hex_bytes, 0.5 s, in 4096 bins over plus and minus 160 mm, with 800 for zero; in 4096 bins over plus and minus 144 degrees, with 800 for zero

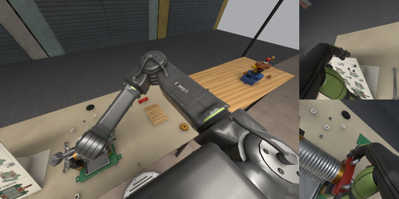R -220 483 182, 0 100 0, -47 0 88, 83, tips 16 -4 125, 24 94 126, 6 94 125, -11 43 56, -22 42 50. L -478 270 109, -1 100 0, 88 1 -47, 96, tips 15 10 123, 24 -103 125, 6 -104 125, -10 -40 66, -21 -40 59. Base. Head -28 47. Camera 1422, 0 73 68, 100 0 0

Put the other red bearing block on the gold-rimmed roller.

8008088008008008000008037AE7EE80186D8008028758008047DA8697FB7EB842800800800800800800000800800800800800800800800800800800800800800800800800800800800
